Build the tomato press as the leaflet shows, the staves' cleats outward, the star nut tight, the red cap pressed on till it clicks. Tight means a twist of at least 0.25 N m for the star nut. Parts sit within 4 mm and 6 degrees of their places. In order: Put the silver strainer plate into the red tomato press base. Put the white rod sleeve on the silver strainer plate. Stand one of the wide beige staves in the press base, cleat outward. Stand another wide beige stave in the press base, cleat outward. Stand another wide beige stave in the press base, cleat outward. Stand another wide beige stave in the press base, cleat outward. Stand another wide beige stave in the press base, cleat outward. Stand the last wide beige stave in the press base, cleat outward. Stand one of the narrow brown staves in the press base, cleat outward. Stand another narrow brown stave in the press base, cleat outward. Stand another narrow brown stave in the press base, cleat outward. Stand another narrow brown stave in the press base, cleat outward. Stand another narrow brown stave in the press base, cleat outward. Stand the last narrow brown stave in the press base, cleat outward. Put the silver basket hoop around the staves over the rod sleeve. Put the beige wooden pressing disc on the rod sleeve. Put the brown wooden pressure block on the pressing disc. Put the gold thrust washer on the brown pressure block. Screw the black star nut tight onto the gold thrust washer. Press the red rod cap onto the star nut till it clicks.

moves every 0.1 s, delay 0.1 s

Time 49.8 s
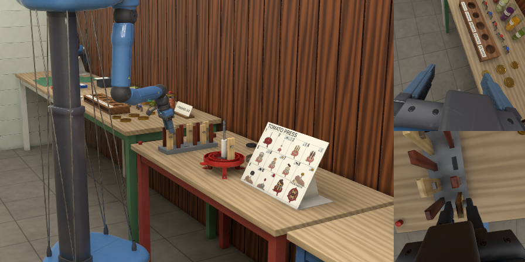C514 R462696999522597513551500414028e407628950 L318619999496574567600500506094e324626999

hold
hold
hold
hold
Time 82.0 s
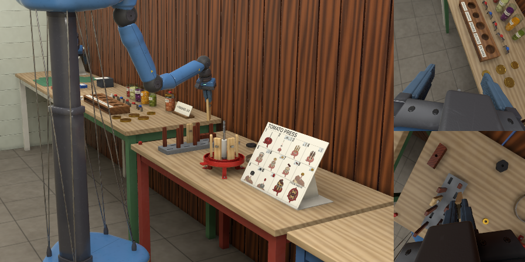C514 R515658999508593535597500477011e444622980 L318619999496574567600500506094e324626999

R518507437497470500500
R518509437497471500500
R518509437497471500500
R518510436497471499500
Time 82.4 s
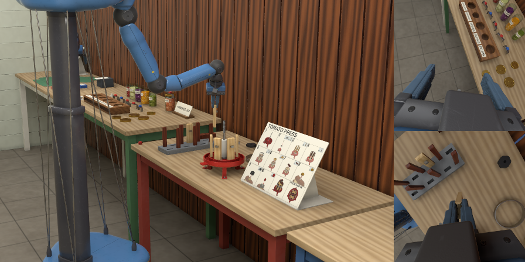C514 R522661999493595532598500521011e451621972 L318619999496574567600500506094e324626999

R518511436498471499500
R518513436498471499500
R519513437497472498500
R518514440497473498500
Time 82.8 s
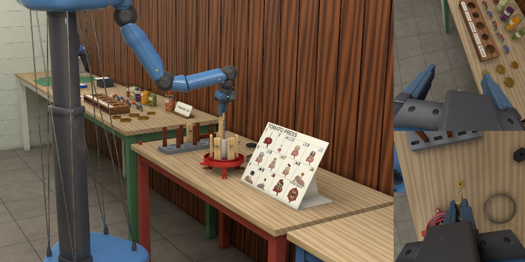C514 R530666985482596524579500561011e461616965 L318619999496574567600500506094e324626999

R516515443498475498500
R513517452498480498500
R510518463498484498500
R507515474499489499500
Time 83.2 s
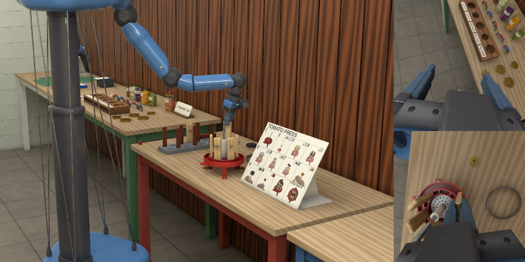C514 R535673963478596515557500583011e469611959 L318619999496574567600500506094e324626999

R505512484499494499500
R503507492499497499500
hold
hold
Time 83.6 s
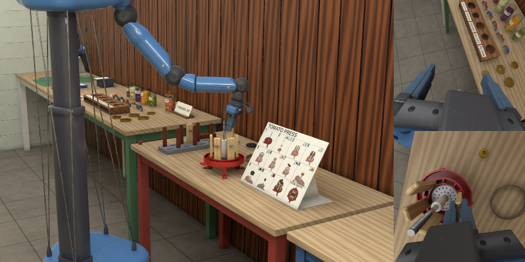C514 R537677959478597513551500586011e471609957 L318619999496574567600500506094e324626999

hold
hold
R500502501
R499505501
R499506501501500500500
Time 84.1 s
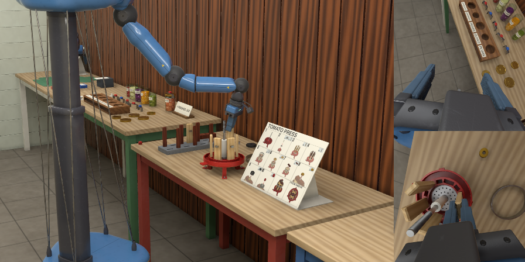C514 R537677959478597513551500586011e471609957 L318619999496574567600500506094e324626999

R500506500
R500505500
R500505500
R500506500
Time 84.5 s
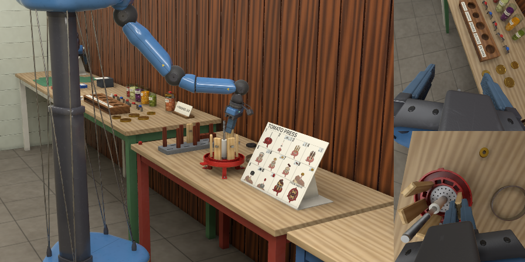C514 R537680959478597514551499586011e471609957 L318619999496574567600500506094e324626999

R500506500
R500506500
R500505500
R499505500
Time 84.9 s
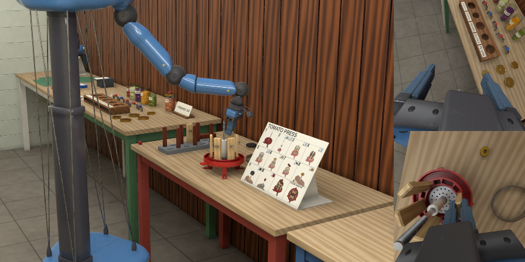C514 R537682959478597514551499586011e472608957 L318619999496574567600500506094e324626999

R499505500
R500504500
hold
hold
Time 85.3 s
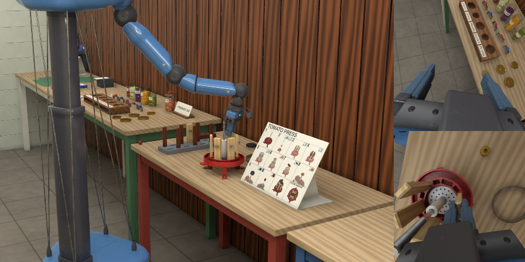C514 R537683959478597514551499586011e472608957 L318619999496574567600500506094e324626999

hold
R500502500500500500510
R499502500500500500509
hold
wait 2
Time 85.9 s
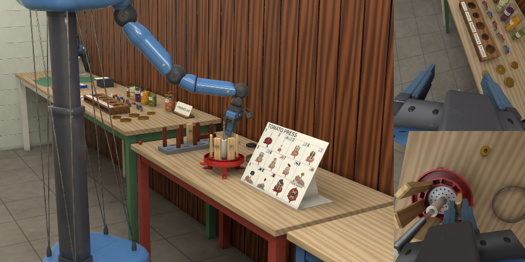C514 R536684959478597514551499586020e472608957 L318619999496574567600500506094e324627999

hold
R500495500
R500485500
R499479503500499500508
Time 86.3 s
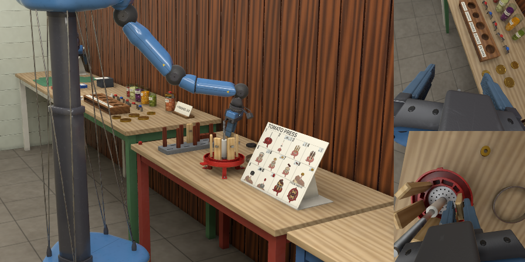C514 R536682959478597514551499586020e471609957 L318619999496574567600500506094e324626999

R496479508500498500500
R490484518499495499500
R482491531499490498500
R476498543499486497500
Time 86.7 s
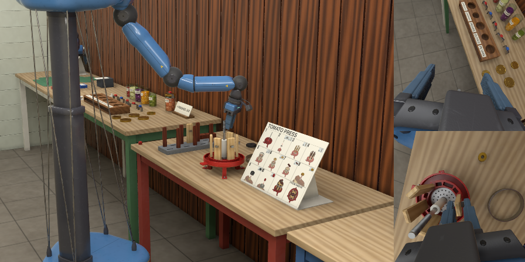C514 R534673965479597512546499589024e465614961 L318619999496574567600500506094e324626999

R472502551498484497500
R470505555498483496500
R470507556499482496500
R471507556500482496500
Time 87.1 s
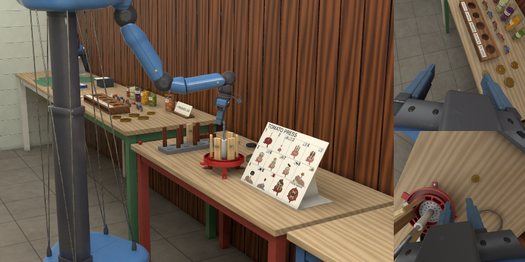C514 R521674988482598504523500597028e452620971 L318619999496574567600500506094e324626999

R471508556500482496500
R471509555501482496500
R471509556501483496500
R471509556501483496500
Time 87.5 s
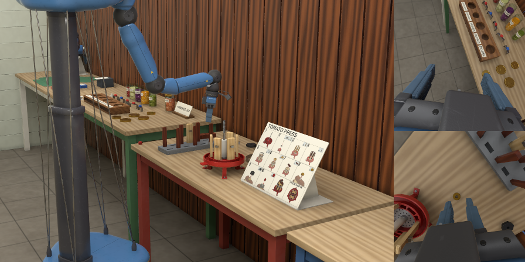C514 R509678999489599499495500600028e444623978 L318619999496574567600500506094e324626999

R471509556501482496500
R472509556501483496500
R472508555502483496500
R474508551502484497500
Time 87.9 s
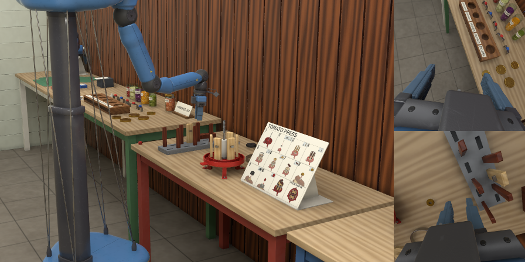C514 R496681999495600498469501595028e440622986 L318619999496574567600500506094e324626999

R479507543502487498500
R484507533502490498500
R490508522502493498500
R494508512501496499500
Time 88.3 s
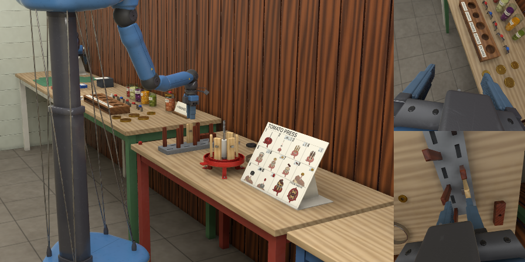C514 R488684999500600499451501587028e439620993 L318619999496574567600500506094e324626999

R498504505
hold
hold
hold
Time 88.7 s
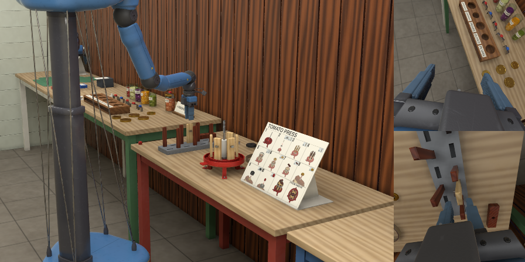C514 R487686999500600500449500586028e439619994 L318619999496574567600500506094e324626999

R500508499
R500515499
R500519500
R500519500
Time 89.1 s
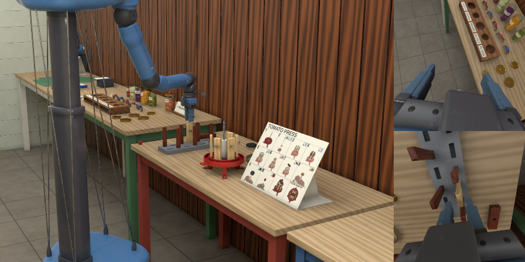C514 R487690999500600500450500586028e439619995 L318619999496574567600500506094e324626999

R500516500
R500511500501500500472
hold
R499501499500500500500
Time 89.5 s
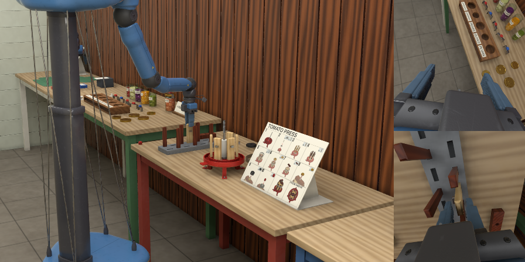C514 R487696999500600500450500586028e440619995 L318619999496574567600500506094e324626999

hold
hold
hold
hold
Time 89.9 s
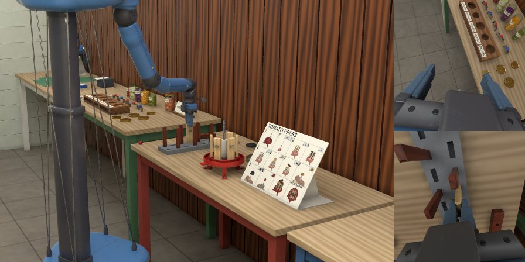C514 R487696999500600500450500586011e440619995 L318619999496574567600500506094e324626999

hold
R500490500
R501478500500501500500
R501471499499504501500
R502467499499508502500
